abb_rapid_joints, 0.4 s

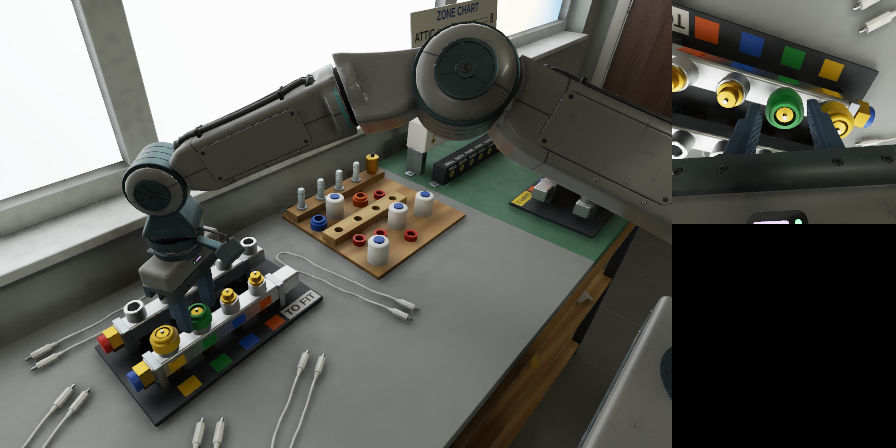R joints -12 66 39 58 -38 66 -157, 649 332 98, 0 0 -100, -41 91 0, 45. Torso joints 556. Base. Camera 189 502 571, 57 -58 -58, -71 -70 0
MoveAbsJ [-12.5,66.2,38.6,58.1,-38.5,66.5,-156.6], vmax, fine, tool0;
g_MoveTo 45.0;
Set_torso [555.7];
Set_base [0.0,0.0,0.0];

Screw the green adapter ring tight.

MoveAbsJ [-12.5,66.2,38.5,58.1,-38.4,66.5,-156.6], vmax, fine, tool0;
g_MoveTo 31.0;
Set_base [-0.1,0.0,0.0];
